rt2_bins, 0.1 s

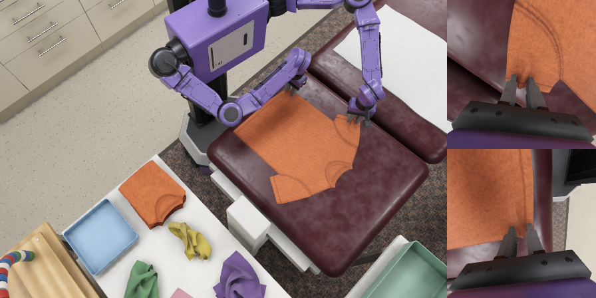R 285 199 782, 0 0 -100, -99 -13 0, 23. L 548 317 783, 0 1 -100, -76 -65 0, 23. Base. Camera 802 -470 2024, -34 20 -92, 58 82 -4

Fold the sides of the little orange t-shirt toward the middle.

0 129 128 128 128 128 128 208 128 128 128 128 128 128 208 128 128 128
